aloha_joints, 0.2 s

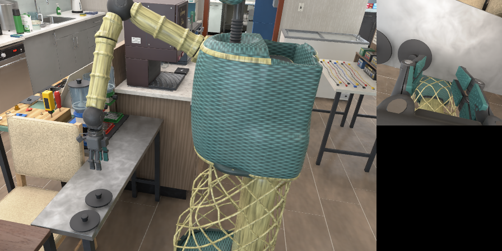R joints 120 -1 32 111 -66 -30 87, 602 51 146, -1 -1 -100, -10 -100 1, 62. Torso joints 728. Base. Camera 126 1157 952, 6 -88 -46, -99 -10 4
[2.090, -0.019, 0.566, 1.941, -1.147, -0.530, 1.513, 0.56, 0.728, 0.000, 0.000, 0.000]

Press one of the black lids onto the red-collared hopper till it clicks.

[2.042, -0.132, 0.571, 1.878, -1.136, -0.495, 1.575, 0.56, 0.728, 0.000, 0.000, 0.000]
